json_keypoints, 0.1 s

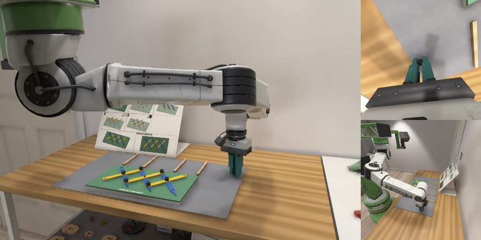R 831 -241 30, 0 0 -100, 18 98 0, 13. Base. Camera -76 -484 461, 87 43 -25, 44 -90 -4
{"arm": {"points": [831.5, -241.3, 150.5, 828.4, -257.1, 30.5, 834.4, -224.8, 30.5]}, "base": [0.0, 0.0, 0.000]}

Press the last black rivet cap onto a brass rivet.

{"arm": {"points": [828.7, -236.3, 179.1, 826.7, -245.9, 59.1, 830.4, -226.2, 59.1]}, "base": [0.1, -0.1, 0.000]}
